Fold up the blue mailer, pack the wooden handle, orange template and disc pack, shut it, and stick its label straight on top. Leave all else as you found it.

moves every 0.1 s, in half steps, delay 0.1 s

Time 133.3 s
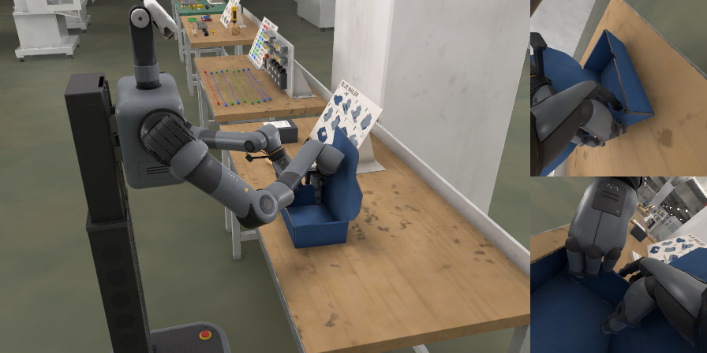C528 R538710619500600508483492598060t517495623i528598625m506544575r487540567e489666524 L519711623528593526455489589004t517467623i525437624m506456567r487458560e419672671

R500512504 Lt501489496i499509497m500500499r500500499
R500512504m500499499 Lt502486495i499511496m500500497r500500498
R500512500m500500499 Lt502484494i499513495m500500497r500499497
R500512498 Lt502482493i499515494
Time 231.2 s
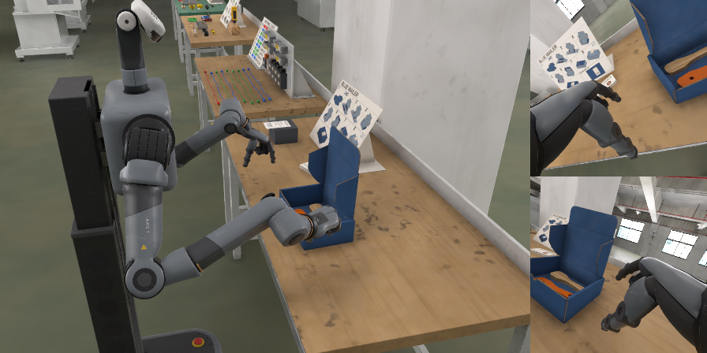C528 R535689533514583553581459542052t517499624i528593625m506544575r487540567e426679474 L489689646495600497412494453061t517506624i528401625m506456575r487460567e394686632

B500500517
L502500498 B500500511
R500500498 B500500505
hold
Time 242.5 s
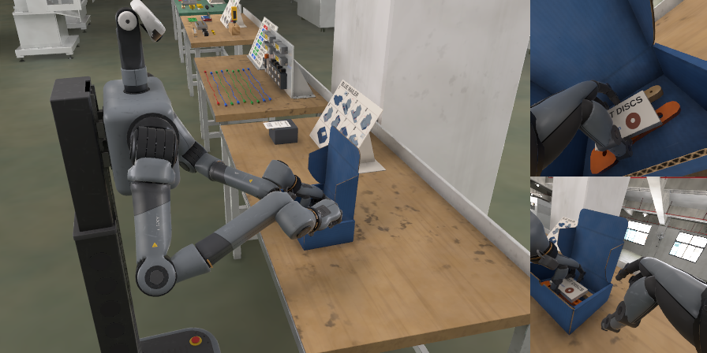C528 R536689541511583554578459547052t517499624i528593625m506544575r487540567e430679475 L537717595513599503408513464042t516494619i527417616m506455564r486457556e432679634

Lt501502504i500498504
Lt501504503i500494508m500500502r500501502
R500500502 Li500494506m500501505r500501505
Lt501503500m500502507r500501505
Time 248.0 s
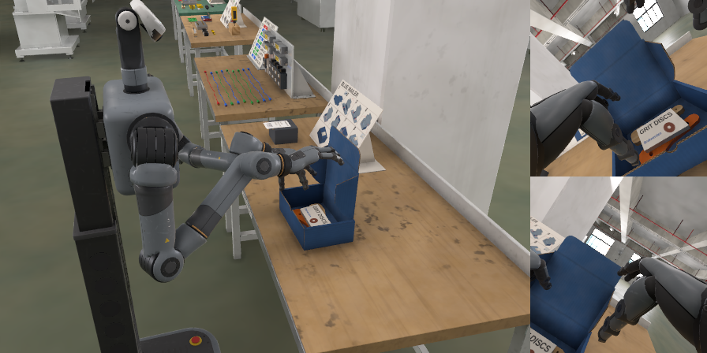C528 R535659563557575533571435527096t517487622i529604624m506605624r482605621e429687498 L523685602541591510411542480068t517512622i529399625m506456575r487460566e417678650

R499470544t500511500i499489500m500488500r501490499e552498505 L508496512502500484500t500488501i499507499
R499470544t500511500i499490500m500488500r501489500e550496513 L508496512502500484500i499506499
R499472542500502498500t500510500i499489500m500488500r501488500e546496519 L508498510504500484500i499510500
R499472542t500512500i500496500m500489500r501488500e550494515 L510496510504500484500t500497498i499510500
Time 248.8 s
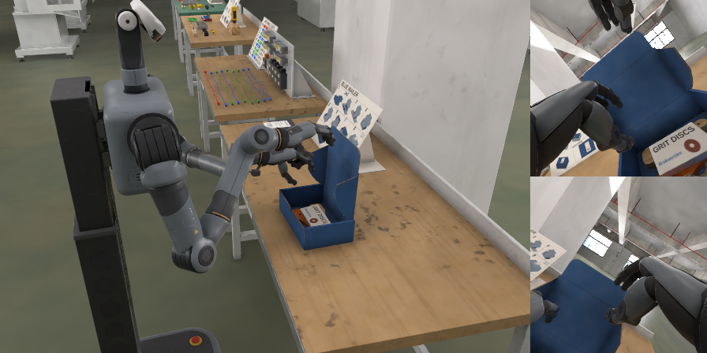C528 R535647582559574532570433524049t517514624i526579625m506580625r484580621e450685504 L527683606561578513424563484038t517492624i527418625m506456575r487460566e412677654

R513484542t500510499i500496499m500496500e546486521 L516498508504500484500t500498500m500500501
R517490542t499497500i500505500m500501500e550482515 L520498508504500484500t500499500r500500501
R521496542500500500500m500501500e546480513 L522498506502500484500
R527500537e534484519 L522498506502500484500m500500499
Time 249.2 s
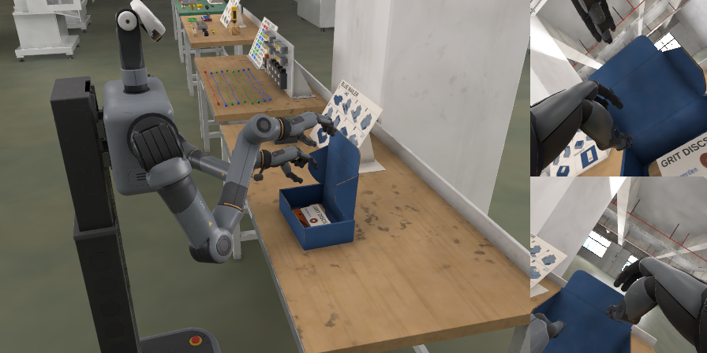C528 R537643591560573532570432524038t517521623i526574624m506576624r485578621e461682508 L531682609570570515432572486034t517489624i526421625m506456575r487460567e412677655

R531504533e522490520 L522498506502500484500
R533508529502500498500e516492516 L524498507504500482500
R537510525502500494500e512494510 L524498507504502482500
R542514519502500494500e510496506 L524500505502502484500
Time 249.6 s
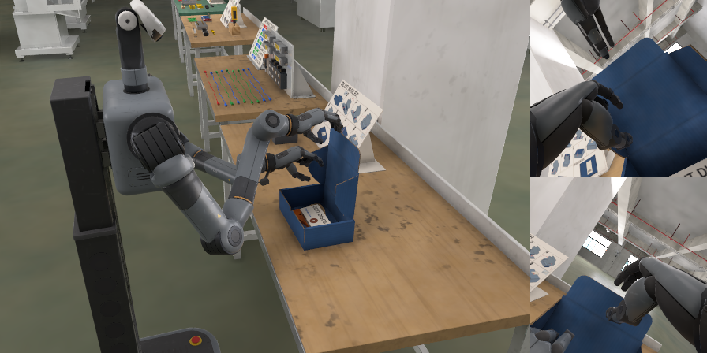C528 R544644599560573532570432523045t516516624i526578625m506578624r485578621e467679512 L536681610578560517441580487033t517488624i527420625m506456575r487460567e414676654

R544516513504500494500e510496504 L524500507502500484500
R534514509e506496502 L518500504502500488500
R516508504e502498500
L500498500500500498500
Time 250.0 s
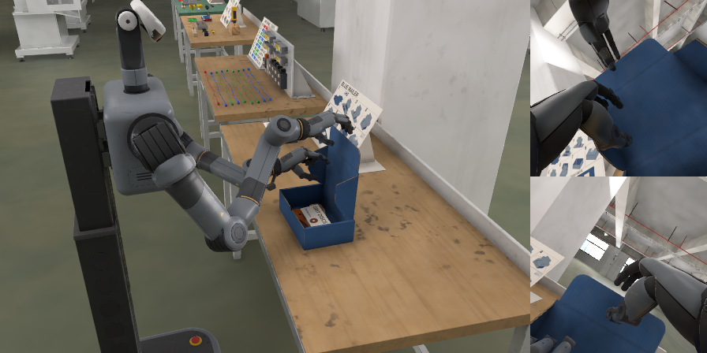C528 R553648602563570533567429522045t516516624i526578625m506578624r485578621e469678514 L542681611584551518450586489033t517488624i527420625m506456575r487460567e418676655

hold
hold
hold
R500500498
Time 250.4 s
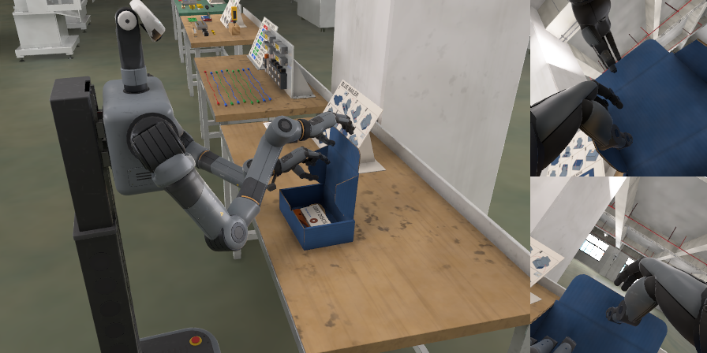C528 R553648602563570534567429522045t516516624i526578625m506578624r485578621e469678514 L542681611585550518451587489033t517488624i527420625m506456575r487460567e418675655

R502500498 L502500498
hold
R500498498
hold
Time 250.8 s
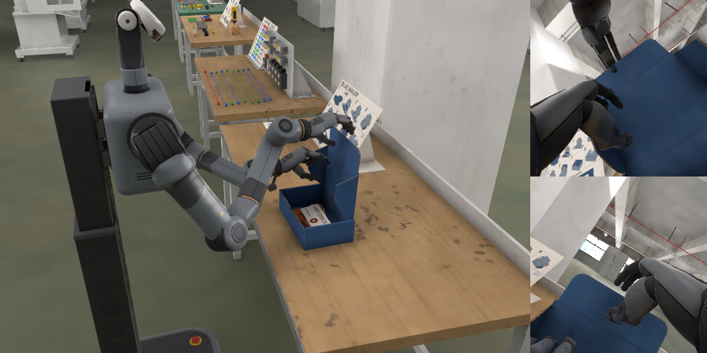C528 R553648602563570534567429522045t516516624i526578625m506578624r485578621e469678514 L542681611585550518451587489033t517488624i527420625m506456575r487460567e418675654

R500500500
R500506500 L502500500
R504532502500502498500 L514498502
R502558502 L526496507
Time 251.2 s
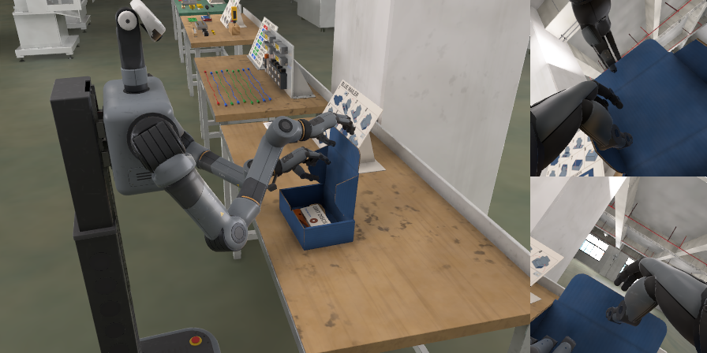C528 R553648602563570534567429522045t516516624i526578625m506578624r485578621e469678513 L542681611585550518451587489033t517488624i527420625m506456575r487460567e418675654

R476546493 L520498504
R444518487e463518475
R434510483i500497500
R442516485 Li500497500
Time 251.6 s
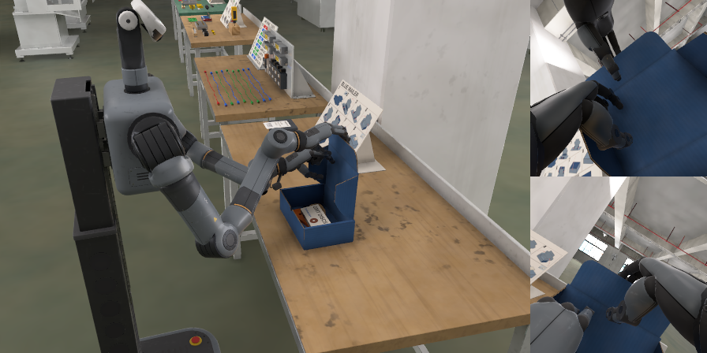C528 R548656601564569533567428521047t516516624i527581625m506578624r485578621e462681510 L546680612585550518451587489032t517488624i526422625m506456575r487460567e421675654

R464520489i500495500
R476522495 Li501493500
R482520498i499494500 Li501492500
R484520498i499493500 L502498504500500500500i501491500
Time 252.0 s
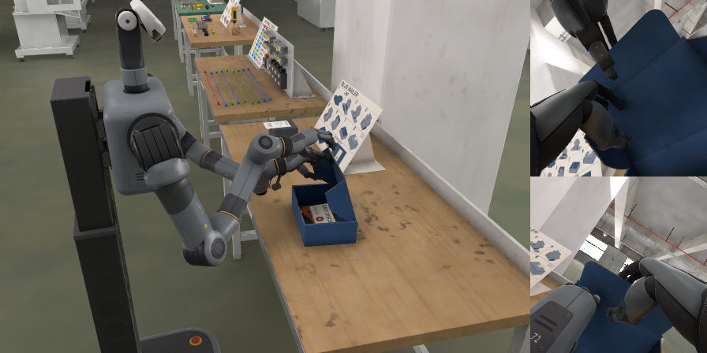C528 R539660598564569533566428521048t516516624i527582625m506578624r485578621e455684506 L545681612585550517451587489031t517488624i526425625m506456575r487460567e421675654

R492516498i499492500 Li501490501
R498510498i499491499 Li501490501
Ri499490499 Li501490501
Li501490500
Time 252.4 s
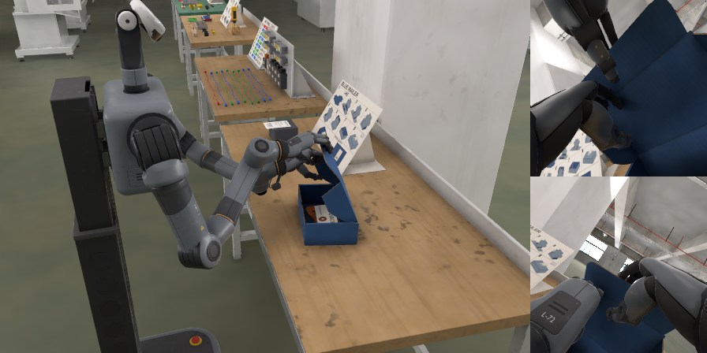C528 R537662598564569533566428521048t516516624i527582625m506578624r485578621e452685505 L545681612585550517451587490032t517488624i526423625m506456575r487460567e421675654

Ri499490499 Li501490500
R502500500i499489499
R518488500
R536476503 L496500500i501490500
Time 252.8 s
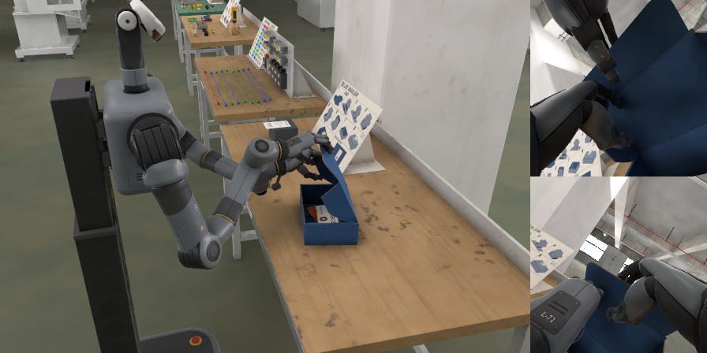C528 R537662598564569533566428521046t516516624i526579625m506578624r485578621e452685505 L545681612585550517451587490032t517488624i526421625m506456575r487460567e421675654

R546472501i499492499 L462514495
R552470499i500496499e546484511 L426530492500500502500
R550468499e548482509 L420526502498502512500i500505500
R550464499i500501500 L432514518497506524500i499508500
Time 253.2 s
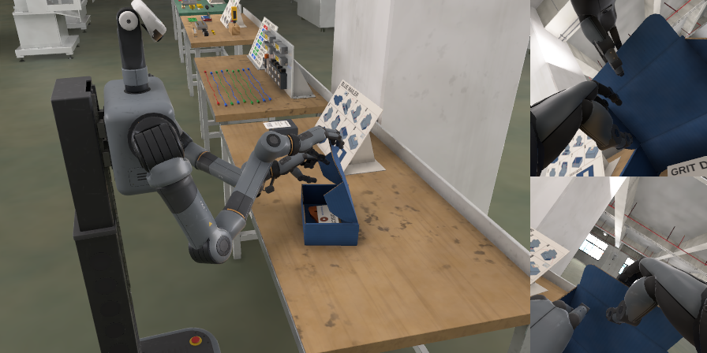C528 R547657598564570533567429521042t516516624i526571624m506578624r485578621e460682508 L538684611585551517450586490037t517488624i527411625m506456575r487460567e414676655

R546460499i500503500 L445504531495508532500
R538454501i500505501 L453502533493508536500t500499500i500501500
R518444500i501506501 L465500529495510536500t500498500i500504500e475462545
R500436500500502502500t500503500i500499500m500498500r500497500 L479498526497510536500i500505500e499454550
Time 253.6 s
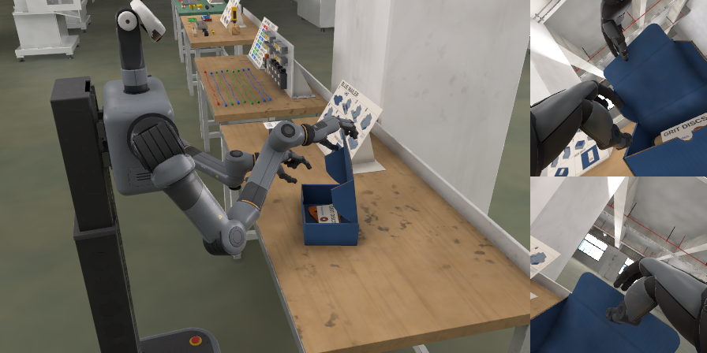C528 R556649598564570533567429521043t516516624i526573624m506578624r485578621e469678511 L524687616572568511432573490034t517488624i527419625m506456575r487460567e401672663

R490448508492506512500t500505500i500495500m500495500r500495500 L496496522499510536500t500497500
R488468520484510522500r500495500e553460539 L508498518499510536500t500497500i500504500
R487482528479512526500t500505500m500495500r500495500e563448539 L512500518499510538500t500501500i500501500
R489486526479512524500t501503500m500499500e557446539 L512500518499510538500t500494499i499507499m500500499r500500499
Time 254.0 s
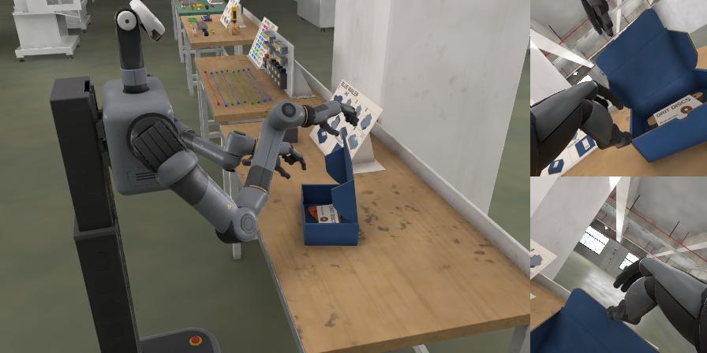C528 R555638600559576526573436522036t516520624i526571625m506574624r485574621e478672517 L522686621552585505415553495028t517485624i526424625m506456575r487460567e405662673

R490490516486508516500t501511498i500495499m500498499e533464529 L512498518499510538500t500499500i500501500m500500501r500500499
Rt500501500i500499500m500499500e512486510 L512498518499510536500t500496499i500504499m500500501
Rt500507499i500496500m500497500 L512498516499512536500t500501500i500497500m500500501r500500501
Rt500496501i500503501m500499501 L512500512499514534500t500498500i500502500r500500501
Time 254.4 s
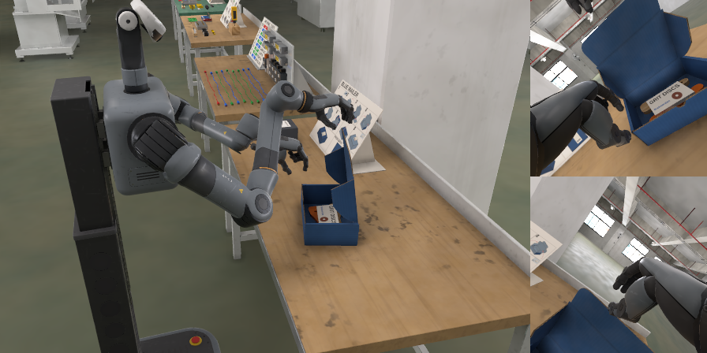C528 R553637603551585515582447524026t517527623i525568624m506572624r485571621e486664523 L524687625528596501404528501024t517482623i526427625m506456575r487460566e415650680

L512502508501520524500t500496500i500503500
L512504508504528510500
Ri500501500 L512504504504534502500m500500499
L512506502502536500500t500489498i499510498m500500497r500500498
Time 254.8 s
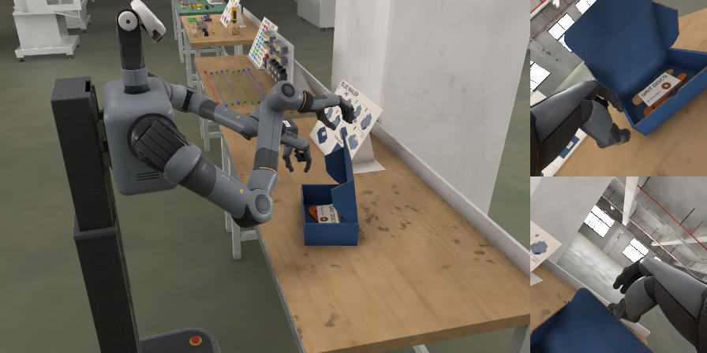C528 R553637603551585515582447524030t517524624i526570625m506571625r485571621e486664523 L526687627511599500402510517019t517479623i526430625m506456575r487460567e422641683

R500500500 L512508502502538500500t500500501i500500501m500500499r500500499
L514508502504538500500t500493499i499507499m500500499r500500498
L514508500504536500500t500504501i501495501m500500502r500500501
L512508500504536500500
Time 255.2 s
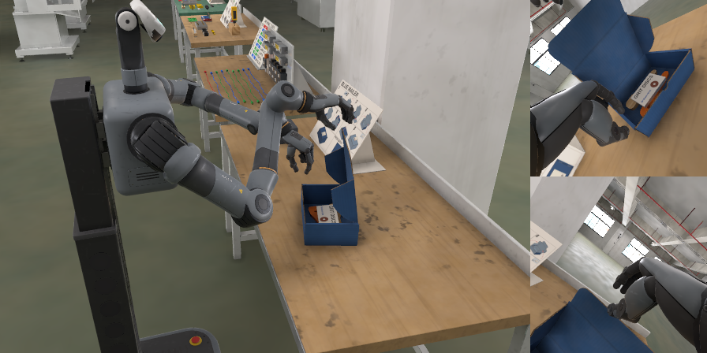C528 R553637603551585515582447524031t517523624i526570625m506571625r485571621e486664523 L529689628510599500411509544013t517474623i525434625m506456573r487460566e425636684

L510508500504538498500
L510508500504538498500
L506510500504536496500
L504512500504536494500
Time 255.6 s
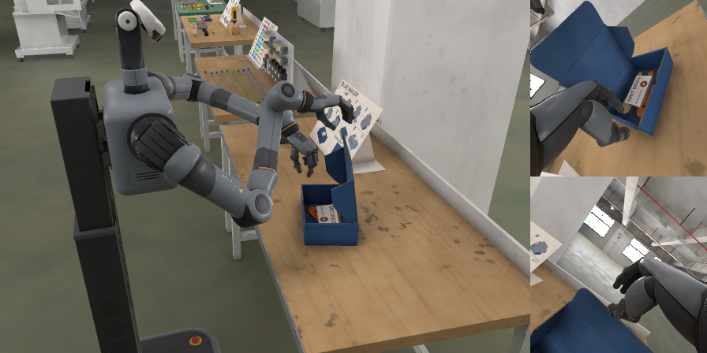C528 R553637603551585515581447524031t517523624i526570625m506571625r485571621e486664523 L532691628511599500426508567016t517476623i526431625m506456575r487460567e430632683

L504512498504538494500
L504512498506538494500
L504512498506536494500
L504510498504534496500
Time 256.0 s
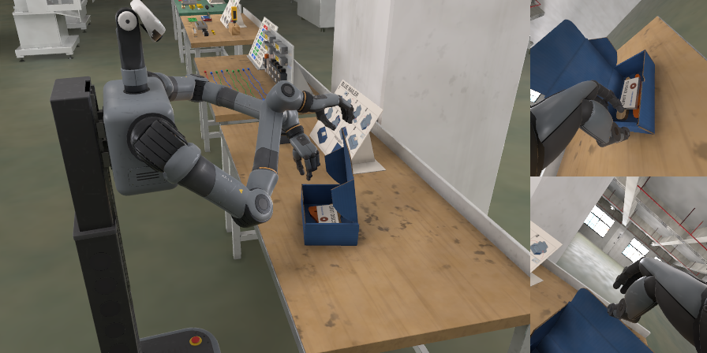C528 R553637603551585515581447524031t517523624i526570625m506571625r485571621e486664523 L533693628515599500448508585017t517477623i526431625m506456575r487460567e433632682

L502506500502522498500
hold
L498500500
hold
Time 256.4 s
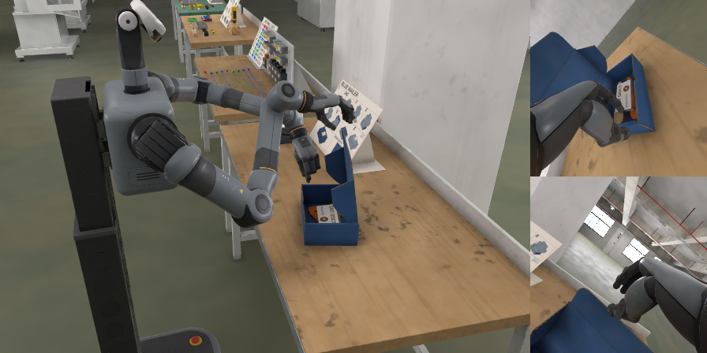C528 R553637603551585515582447524031t517523624i526570625m506571625r485571621e486664523 L533695628517599499463507593017t517477623i526431625m506456575r487460567e436634680

hold
hold
L510522498500502496500t500498500i500501500e508506494
L520542496500504492500t500493499i499506499m500500498r500500499e514518486
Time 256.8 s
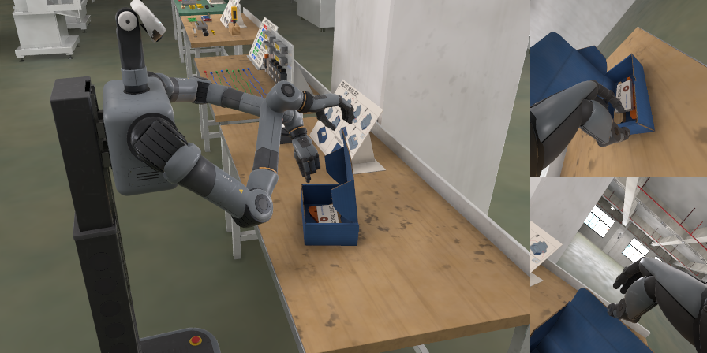C528 R553637603551585515581447524031t517523624i526570625m506571625r485571621e486664523 L533695628518598499463507593017t517477623i526431625m506456575r487460567e436634680

L518550496500504494500t500498500i500502500m500500499r500499500e514524482
L510548498t500493499i499506499m500500498r500500499
L504530500t500503501i500498501m500500501r500500501
hold
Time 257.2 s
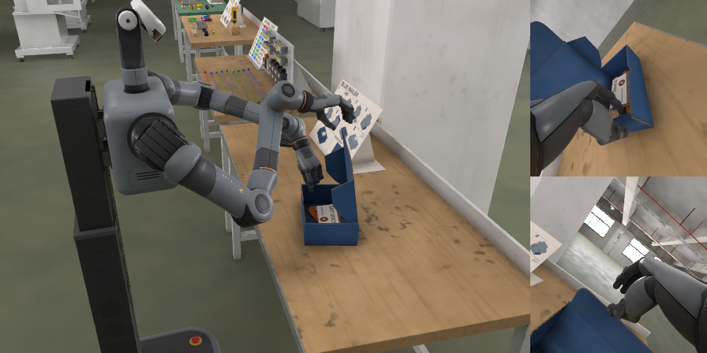C528 R553637603551585515582447524031t517523624i526570625m506571625r485571621e486664523 L537706627520598499465508593009t517471623i525435624m506456574r487459566e439638677

L500498500
hold
Lt500496500i500504500
Lt500493500i500506500
Li500506500
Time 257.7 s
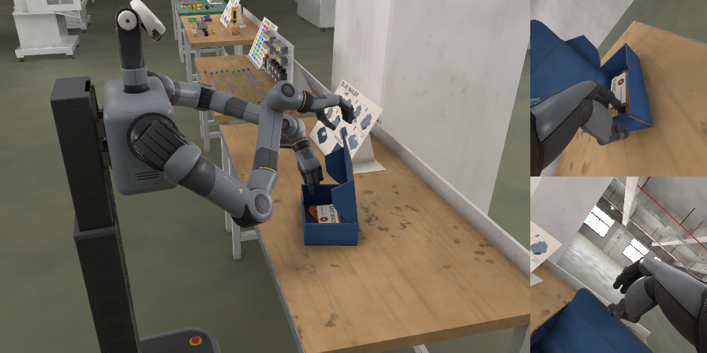C528 R553637603551585515582447524031t517523624i526570625m506571625r485571621e486664523 L537706627521598499465508593013t517475624i525433625m506456575r487460567e439639676

Lt500494500i500507500
Lt500495500i500506500
Lt500495500i500507500
Lt500499499i499507499
